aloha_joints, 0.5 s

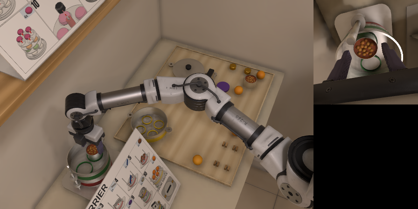R joints 21 100 -100 62 -76 86 126, 882 113 978, 0 0 -100, -100 -8 0, 62. Torso joints 686. Base. Camera 329 494 1954, 36 -52 -78, -85 -52 -5
[0.359, 1.743, -1.753, 1.086, -1.333, 1.493, 2.194, 0.56, 0.686, 0.000, 0.000, 0.000]

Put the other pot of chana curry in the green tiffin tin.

[0.564, 1.812, -1.706, 1.183, -1.301, 1.545, 2.011, 0.56, 0.686, 0.000, 0.000, 0.000]
